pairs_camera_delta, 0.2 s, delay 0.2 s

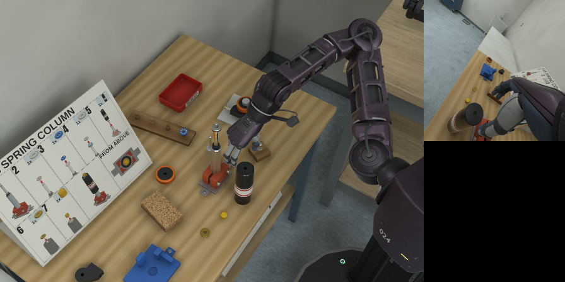R 80 35 1315, 0 59 80, -79 49 -36, 61, tips 13 3 105, 20 76 106, 5 76 106, -8 34 55, -19 34 49. Base. Camera 1283, 0 -59 -80

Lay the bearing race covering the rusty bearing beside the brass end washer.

position x=-38 y=-71 z=-44 rotation rx=-0.1 ry=+8.1 rz=+11.2 grip=+1 thumb thumb_x=+0 thumb_y=-1 thumb_z=+0 index index_x=+0 index_y=+0 index_z=+0 middle middle_x=+0 middle_y=+0 middle_z=+0 ring ring_x=+0 ring_y=+0 ring_z=-1 little little_x=+1 little_y=-1 little_z=+1 | base forward=+0 left=+0 turn_left=+0.0
